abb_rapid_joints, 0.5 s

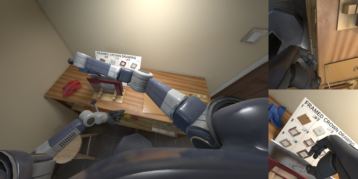R joints -25 73 -58 37 18 -86 78, 613 124 1056, 0 0 -100, 93 -38 0, 22, tips 15 28 124, 24 65 126, 6 65 125, -10 40 66, -22 39 59. L joints 82 44 -130 111 58 -47 139, 320 19 930, 16 -96 -23, 4 -22 97, 32, tips 15 -23 124, 24 -70 125, 7 -70 125, -10 -40 66, -21 -39 60. Torso joints 708. Base. Head -13 57. Camera 102 -14 1556, 52 -12 -84, -22 -97 0
T_ROB_R: MoveAbsJ [-25.2,72.9,-57.7,37.0,17.6,-86.0,78.2], vmax, fine, tool0;
T_ROB_R: g_MoveTo 21.7;
T_ROB_R: Set_thumb [15.1,28.2,124.2];
T_ROB_R: Set_index [23.6,64.8,125.6];
T_ROB_R: Set_middle [5.9,64.9,125.4];
T_ROB_R: Set_ring [-10.0,39.9,65.7];
T_ROB_R: Set_little [-21.7,39.3,59.4];
T_ROB_L: MoveAbsJ [81.7,44.4,-129.9,110.6,58.1,-46.8,139.3], vmax, fine, tool0;
T_ROB_L: g_MoveTo 31.8;
T_ROB_L: Set_thumb [15.2,-23.4,124.4];
T_ROB_L: Set_index [23.5,-70.2,125.2];
T_ROB_L: Set_middle [6.5,-70.2,125.2];
T_ROB_L: Set_ring [-10.0,-40.2,66.0];
T_ROB_L: Set_little [-21.4,-39.3,59.8];
Set_torso [708.3];
Set_base [0.0,0.0,0.0];
Set_head [-13.0,57.3];

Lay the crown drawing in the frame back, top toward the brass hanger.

T_ROB_R: MoveAbsJ [-26.3,70.4,-57.9,33.9,16.3,-82.3,79.9], vmax, fine, tool0;
T_ROB_R: Set_index [23.8,64.6,124.9];
T_ROB_R: Set_middle [5.9,65.1,125.5];
T_ROB_R: Set_ring [-10.0,39.9,65.8];
T_ROB_R: Set_little [-21.5,39.4,59.5];
T_ROB_L: MoveAbsJ [81.6,44.3,-129.9,110.5,58.0,-46.8,139.3], vmax, fine, tool0;
T_ROB_L: Set_thumb [15.3,-23.1,124.4];
T_ROB_L: Set_index [23.7,-70.6,125.5];
T_ROB_L: Set_middle [6.8,-70.3,125.4];
T_ROB_L: Set_ring [-10.0,-40.2,65.9];
T_ROB_L: Set_little [-20.6,-39.3,59.9];
Set_base [0.1,0.2,0.0];
Set_head [-12.9,57.2];
